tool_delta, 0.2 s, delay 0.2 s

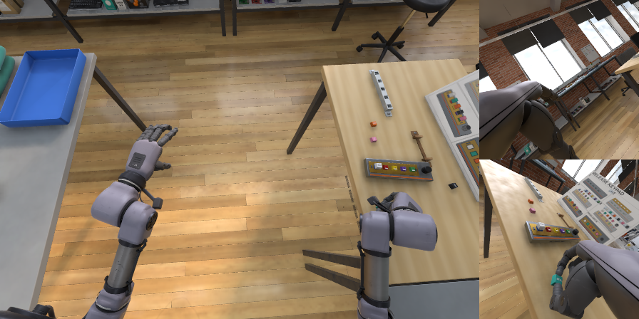R 442 659 94, 0 100 0, 81 0 59, 5, tips 16 30 109, 22 56 110, 5 43 66, -12 41 58, -27 38 53. L -212 575 260, 22 77 59, -20 63 -75, 96, tips 15 12 123, 26 -105 124, 5 -106 125, -16 -106 122, -40 -102 103. Base. Camera 683, 0 93 36, 100 0 0

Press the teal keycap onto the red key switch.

R486510481500500526495t501510496i499491495m500500498r500501499l500501499 L500500500t500500500i500500500m500500500 B500500500
